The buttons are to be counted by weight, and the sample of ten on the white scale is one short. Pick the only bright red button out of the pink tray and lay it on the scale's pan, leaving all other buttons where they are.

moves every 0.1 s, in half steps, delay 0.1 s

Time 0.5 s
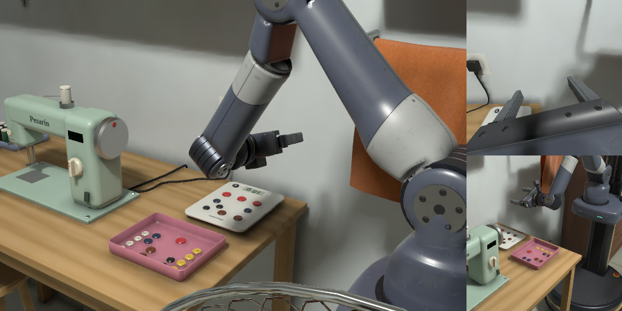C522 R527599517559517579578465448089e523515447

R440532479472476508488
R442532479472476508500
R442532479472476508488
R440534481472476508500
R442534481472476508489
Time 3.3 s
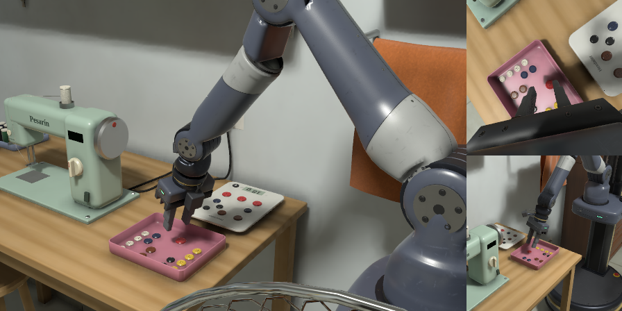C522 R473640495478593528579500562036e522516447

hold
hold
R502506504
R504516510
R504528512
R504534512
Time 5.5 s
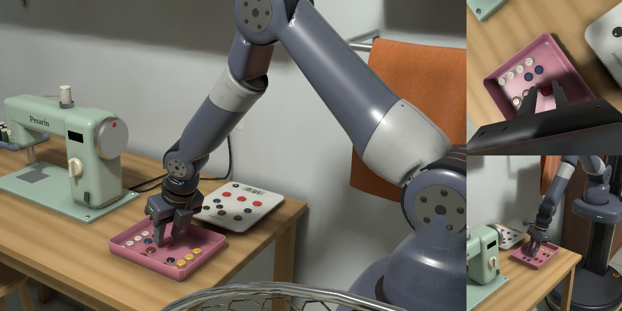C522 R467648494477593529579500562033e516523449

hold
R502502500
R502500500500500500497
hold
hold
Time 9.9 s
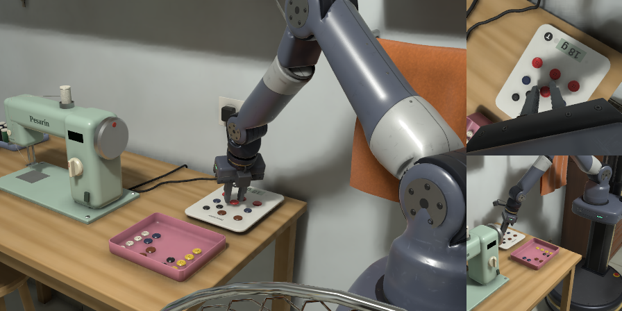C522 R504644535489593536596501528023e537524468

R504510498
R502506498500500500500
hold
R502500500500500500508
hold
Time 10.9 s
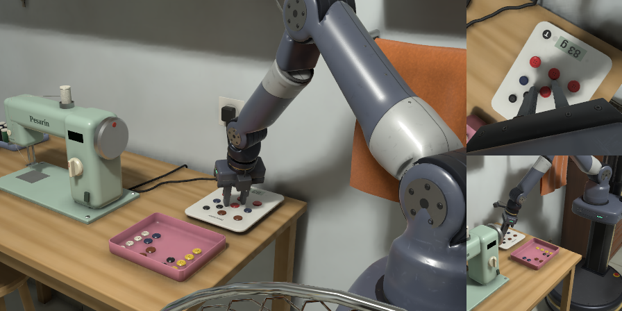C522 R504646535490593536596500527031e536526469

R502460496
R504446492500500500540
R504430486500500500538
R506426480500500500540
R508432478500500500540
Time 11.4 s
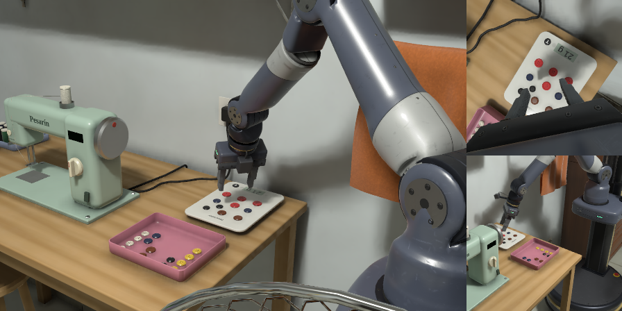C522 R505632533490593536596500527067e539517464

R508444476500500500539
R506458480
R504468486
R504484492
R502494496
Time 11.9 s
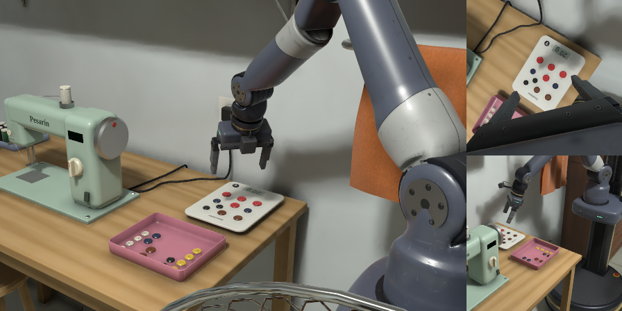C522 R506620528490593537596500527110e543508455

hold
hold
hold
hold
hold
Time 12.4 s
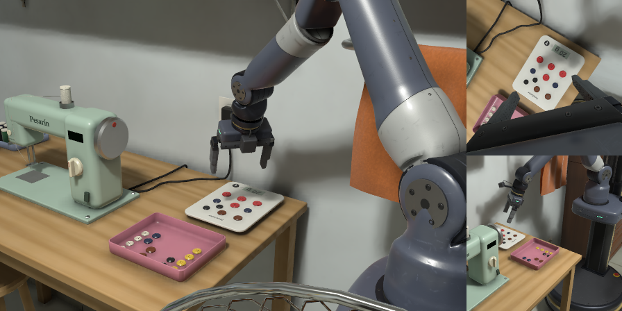C522 R506620528490593536596500527110e544507455

hold
hold
hold
hold
hold
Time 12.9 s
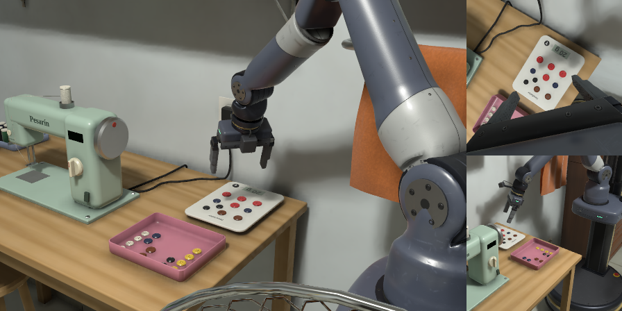C522 R506620528490593536596500527110e544507455

done
